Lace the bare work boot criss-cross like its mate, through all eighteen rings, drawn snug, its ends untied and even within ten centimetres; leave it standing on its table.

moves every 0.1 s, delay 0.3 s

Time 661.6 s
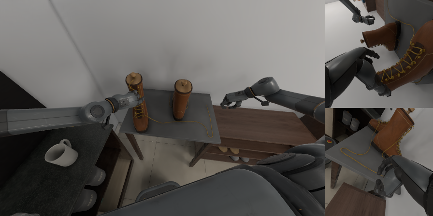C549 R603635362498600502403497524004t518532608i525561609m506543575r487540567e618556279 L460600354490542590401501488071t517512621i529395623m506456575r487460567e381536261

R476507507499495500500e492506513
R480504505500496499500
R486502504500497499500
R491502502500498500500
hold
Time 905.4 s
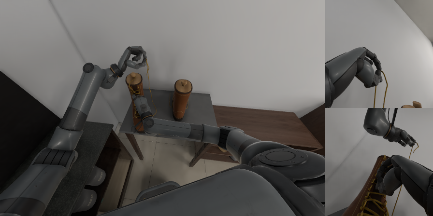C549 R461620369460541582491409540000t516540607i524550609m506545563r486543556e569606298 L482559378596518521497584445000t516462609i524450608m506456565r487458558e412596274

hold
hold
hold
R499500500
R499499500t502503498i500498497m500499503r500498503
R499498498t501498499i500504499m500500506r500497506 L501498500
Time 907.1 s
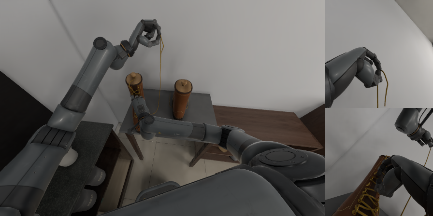C549 R463621362476556579479417552000t517534608i525558609m506544575r487540567e569606298 L500535383596518520496584445000t516462609i524450608m506456565r487458558e416580287

L521450506
L521450506500498500500
L519454506e516456508
L516459505
L511471504
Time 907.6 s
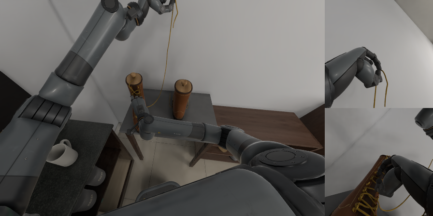C549 R463621362478557579478418553000t517535608i525558609m506544575r487540567e569606298 L512508386596518520496584445000t516462609i524450608m506456565r487458558e422558296

L507482502
L502492501
hold
hold
L500500500
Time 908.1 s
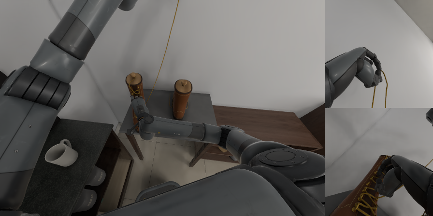C549 R463621362478557579478418553000t517535608i525558609m506544575r487540567e569606298 L520490388596518522497584445000t516462609i524450608m506456565r487458558e430542298

hold
hold
L500499500
L500498500
L500497500
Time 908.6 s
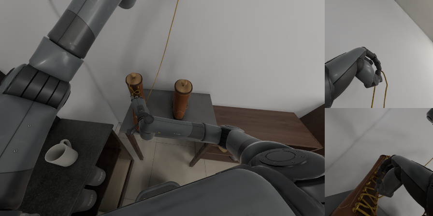C549 R463621362478557579478418553000t517535608i525558609m506544575r487540567e569606298 L520489388596518522497584445000t516462609i524450608m506456565r487458558e431541298

L500496500
L500496499
L500497499
L500497500
L500496500
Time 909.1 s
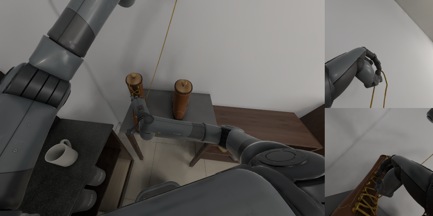C549 R463621362478557579478418553000t517535608i525558609m506544575r487540567e569606298 L520488388596518522497584445000t516462609i524450608m506456565r487458558e431541298

L500496500
L500496500
L500496499
L500496499
L500497500
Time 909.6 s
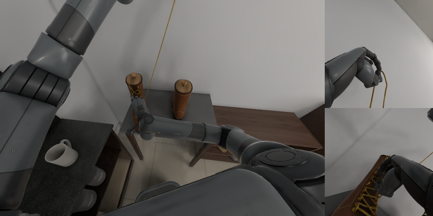C549 R463621362478557579478418553000t517535608i525558609m506544575r487540567e569606298 L520486388596518522497584445000t516462609i524450608m506456565r487458558e432539298

L500497500
L500496500
L500496499
L501496499
L500496500
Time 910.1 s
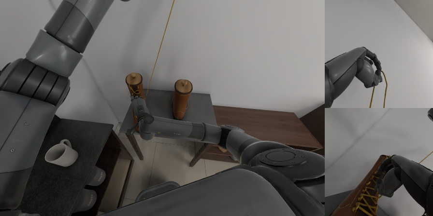C549 R463621362478557579478418553000t517535608i525558609m506544575r487540567e569606298 L520485388596518522497584445000t516462609i524450608m506456565r487458558e432538298

L500496500
L501497499
L501496499
L500496499
L500496499
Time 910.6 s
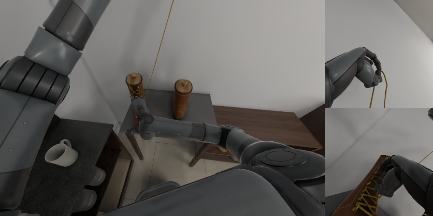C549 R463621362478557579478418553000t517535608i525558609m506544575r487540567e569606298 L520483388596518522497584445000t516462609i524450608m506456565r487458558e433537298

L501495499
L501495499
L501496499
L501495500
L501495500
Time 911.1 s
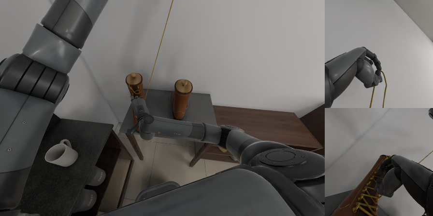C550 R463621362478557579478418553000t517535608i525558609m506544575r487540567e569606298 L520481388596518522497584445000t516462609i524451608m506456565r487458558e434536298

L501495499
L501495498
L501495498
L501495499
L501500499
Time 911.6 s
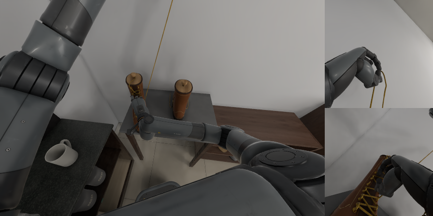C550 R463621362478557579478418553000t517535608i525558609m506544575r487540567e569606298 L520479388596518522497584445000t516462609i524451608m506456565r487458558e434535298

hold
hold
hold
hold
hold
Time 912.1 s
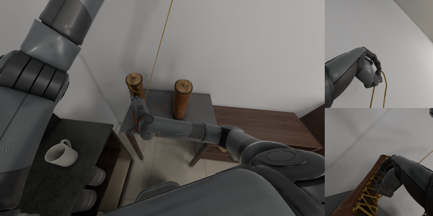C549 R463621362478557579478418553000t517535608i525558609m506544575r487540567e569606298 L520479388596518522497584445000t516462609i524451608m506456565r487458558e434535298

hold
hold
hold
hold
hold
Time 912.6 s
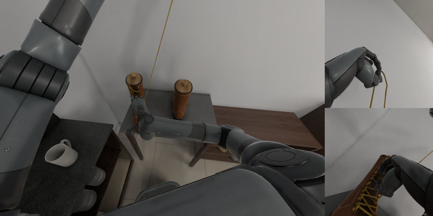C549 R463621362478557579478418553000t517535608i525558609m506544575r487540567e569606298 L520479388596518522497584445000t516462609i524451608m506456565r487458558e434535298

hold
L501498499
hold
L500497500
L500497500
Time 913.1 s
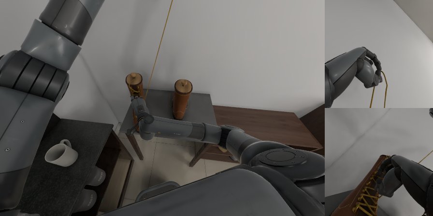C549 R463621362478557579478418553000t517535608i525558609m506544575r487540567e569606298 L520479388596518522497584445000t516462609i524451608m506456565r487458558e434535298

L501497499499501500500
L501497499
L501497499
L501497499
L501497499
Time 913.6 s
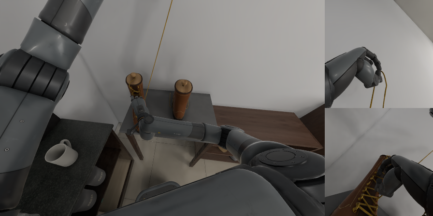C550 R463621362478557579478418553000t517535608i525558609m506544575r487540567e569606298 L520478388596518521497583445000t516462609i524451608m506456565r487458558e435534298

L501497499
L501497499
L501497499
L501497499
hold
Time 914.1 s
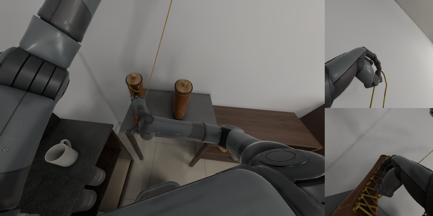C550 R463621362478557579478418553000t517535608i525558609m506544575r487540567e569606298 L520477388596518521497583444000t516462609i524451608m506456565r487458558e436533298

L500498500
L500497500
hold
L501497499
hold
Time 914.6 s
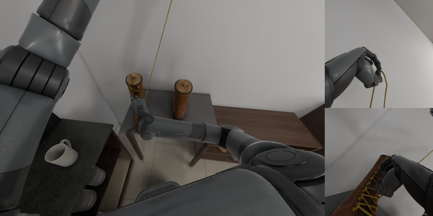C549 R463621362478557579478418553000t517535608i525558609m506544575r487540567e569606298 L520476388596518521497583444000t516462609i524451608m506456565r487458558e436532298

L501497499
L500497499
L501497499
L501497499
L501497499
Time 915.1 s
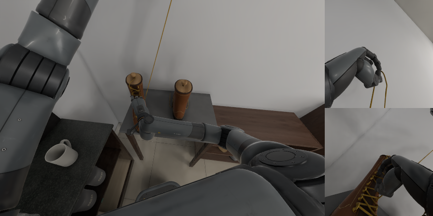C549 R463621362478557579478418553000t517535608i525558609m506544575r487540567e569606298 L520475388596518521497583444000t516462609i524451608m506456565r487458558e437532297

L500497499
L500497499
L500497499
L501497499
L501496499
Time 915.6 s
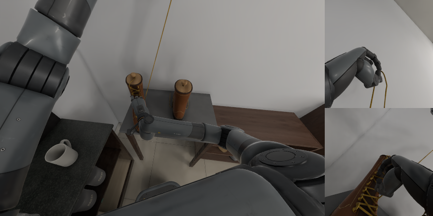C550 R463621362478557579478418553000t517535608i525558609m506544575r487540567e569606298 L520474388596518521497583444000t516462609i524451608m506456565r487458558e437531297

hold
L501497499
L501497499
L501497499
L501497499
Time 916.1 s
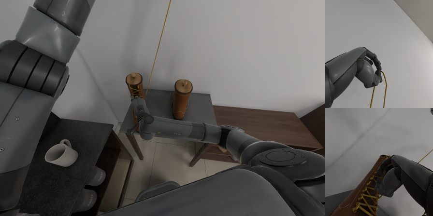C550 R463621362478557579478418553000t517535608i525558609m506544575r487540567e569606298 L520473388596518521497583444000t516462609i524451608m506456565r487458558e438530297

L501496499
L501496498
L502496498
hold
L501497499
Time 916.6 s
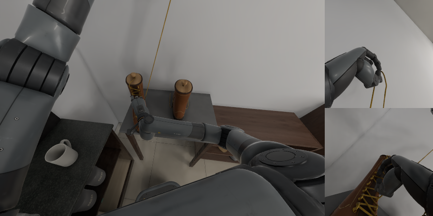C550 R463621362478557579478418553000t517535608i525558609m506544575r487540567e569606298 L520472388596518521497583444000t515463609i524451608m506456565r487458558e438530297

L501497499i500503499
hold
hold
L501498499i500503498
L501498499
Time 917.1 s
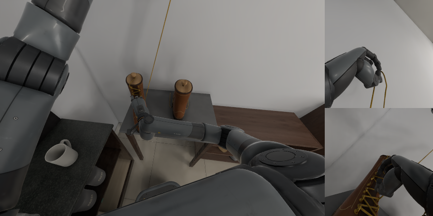C550 R463621362478557579478418553000t517535608i525558609m506544575r487540567e569606298 L520471388596518521497583444000t515463609i524451608m506456565r487458558e439529297

hold
hold
hold
hold
Rt500497500i500502500 L496505497
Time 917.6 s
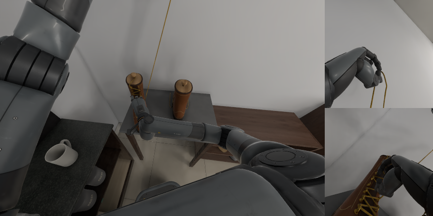C550 R463621362478557579478418553000t517535608i525558609m506544575r487540567e569606298 L520471388596518521497583444000t515463609i524452608m506456565r487458558e439529297

L490513495
L481525494
L474536492
R500499500 L469543490e458535493
R501495498502498500500 L469545489e461535490
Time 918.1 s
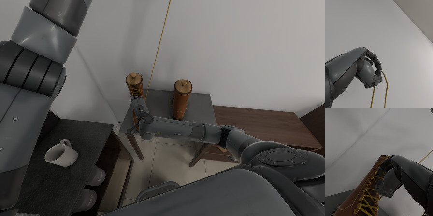C549 R463621362478557579478418553003t517533608i525560609m506544575r487540567e569606298 L518473387596518521497583445000t516462609i524451608m506456565r487458558e434532297

R505487494505495499500 L471546489e469539488
R510479491508493498500 L475547490e475541487
R515472489510490497500 L479549492501501500500e483543487
R518468487512488497500 L483551494
R521468485513487496500 L485553495
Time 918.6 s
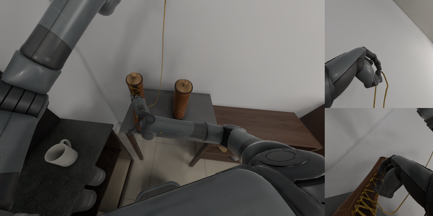C549 R464618361475555580475417549004t517532608i525560609m506544575r487540567e572604299 L503495382596518522497583445000t516462609i524451608m506456565r487458558e414549293

R523468485513486496500 L486554496
R524469485512486495500 L486553496
R524471485511487495500 L486552497e504539484
R520475488509489495500 L488543499e505529487
R515480490507491496500 L491533500
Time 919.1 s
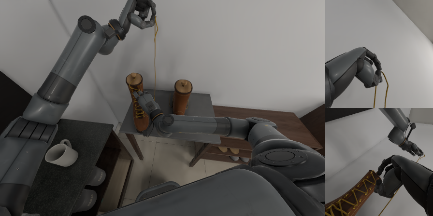C549 R473601354460539583461411523004t517532608i525560609m506544575r487540567e592591298 L493523379596518522497584445000t516462609i524451608m506456565r487458558e408574285

R512482492506492497500e519492480 L492528500
R510485492505492496500e516524461 L492526500500500500500
R513486494505493496500e509547445 L493520499
R516486496505495497500e503542449 L495517499
R516486496505495497500e503522465 L495516499
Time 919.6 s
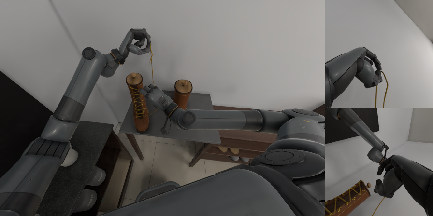C549 R482587347447530579451413500004t517532608i525560609m506544575r487540567e607576292 L487545378596518521497584445000t516462609i524451608m506456565r487458558e411589278

R513485495505493497500e505505480 L494516500
R515479493507490495500e512488487 L493516500
R519473492508488493500e516475491 L494515499
R519474498508486491500 L496509498
R515478509508485490500e504485508 L498504499
